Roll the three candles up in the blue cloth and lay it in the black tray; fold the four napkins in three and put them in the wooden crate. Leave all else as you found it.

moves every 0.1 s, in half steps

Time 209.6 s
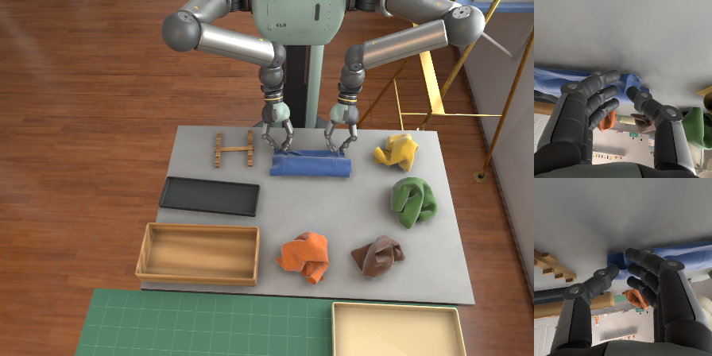C558 R502764452511581442599488501015t500483645i523514646m500516646r477514646e438664471 L549765450483581444598510485014t500516645i523485646m500484646r477487647e622668473

Rt500495501m500504500 Lt500506500m500496500
Rt500498500 Lt500502500
hold
hold
R498500504504500500500 L498498504506500500500
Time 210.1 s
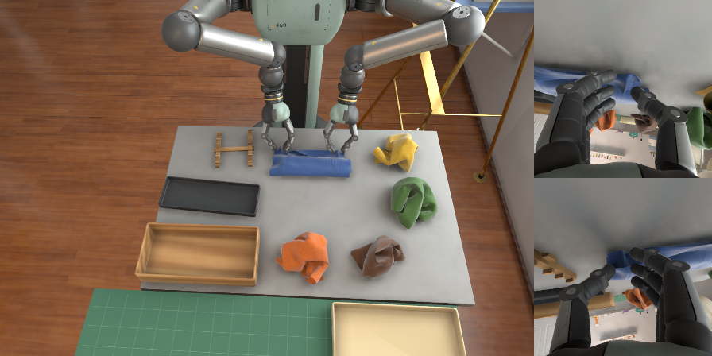C558 R502764452511581442599488501020t500480645i523518647m500518646r477518646e438664471 L549765450483581444598510485021t500520645i523482647m500482646r477482647e622668473

R498500506510500501500 L498498506512500499500
R500498508518500501500 L498498508516500499500
R501498510524502501500 L499500510522498497500
R501498512526502500500 L497500512528498496500e494482502
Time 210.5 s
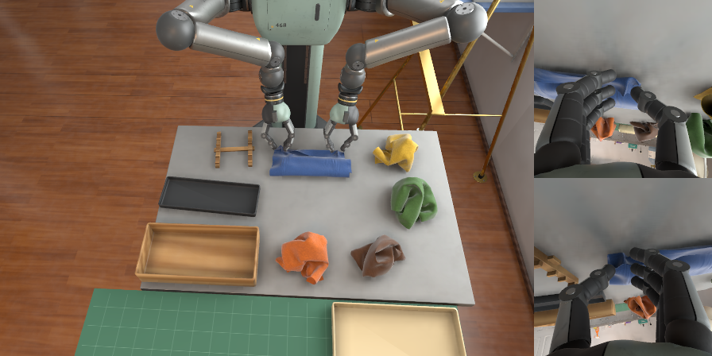C558 R502765453510588453599488499020t500480645i523518647m500518646r477518646e434664473 L549765452485588454599510486021t500520645i523482647m500482646r477482647e623666474

R501500514530502502500 L497500512530498496500
R501500516532500502500 L499500516530498494500
R501500520532500502500 L499502520532498494500
R501500522530502502500e498496502 L499500522532498494500
